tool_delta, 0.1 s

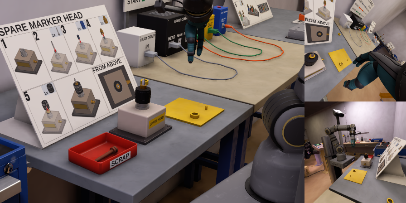R 114 319 1165, 1 100 0, 27 0 96, 54, tips 12 6 104, 20 72 105, 5 73 105. Base. Camera 536, 2 36 93, 100 -5 0

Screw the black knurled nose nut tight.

done
